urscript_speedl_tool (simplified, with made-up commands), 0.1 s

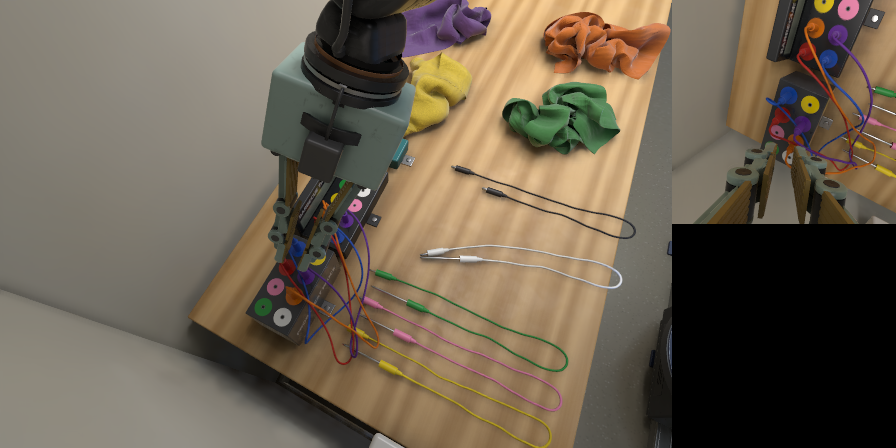R -115 428 205, -40 88 -24, 89 33 -31, 20. Base. Camera 615, -13 87 48, 99 14 0

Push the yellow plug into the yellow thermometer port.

speedl(in_tool([-0.076, 0.131, -0.055, 0.50, 0.45, -0.94]), a=5)
rq_move(226)
set_base([0.000, 0.000, 0.00])
